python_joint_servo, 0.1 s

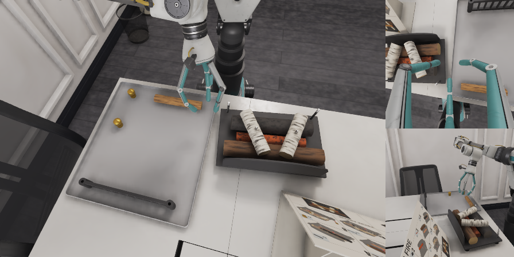R joints 119 50 -103 133 -98 73 31, 442 -91 164, 36 13 -92, -53 -79 -32, 58, tips 0 -35 200, 30 18 199, -30 17 200. Torso joints 260. Base. Camera 792 -65 694, -45 -10 -89, -9 99 -7
arm.servo_j([2.072, 0.872, -1.802, 2.327, -1.705, 1.276, 0.540])
arm.gripper.move(0.058)
arm.move_thumb(0.000, -0.035, 0.200)
arm.move_index(0.030, 0.018, 0.199)
arm.move_middle(-0.030, 0.017, 0.200)
torso.move(0.260)
base.move(0.000, 0.000, 0.000)

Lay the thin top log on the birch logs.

arm.servo_j([2.079, 0.978, -1.803, 2.414, -1.679, 1.314, 0.875])
arm.move_thumb(0.000, -0.035, 0.199)
arm.move_index(0.031, 0.018, 0.199)
arm.move_middle(-0.031, 0.018, 0.199)
